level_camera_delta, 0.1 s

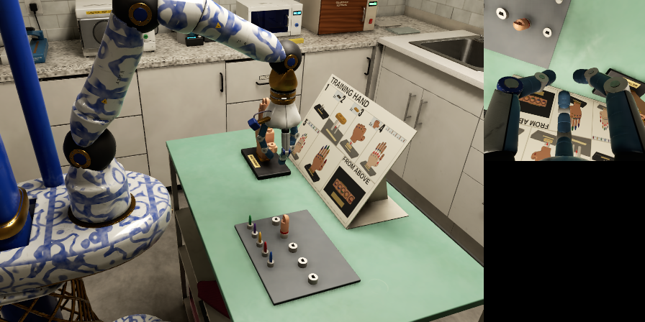R 98 533 916, 1 100 1, -18 -1 98, 27, tips 0 -22 147, 19 11 147, -19 11 147. Base. Camera 715, 0 52 86, 100 -1 0

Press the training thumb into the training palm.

R507523443499489500501t500500500i500500500m500500500 B500500500
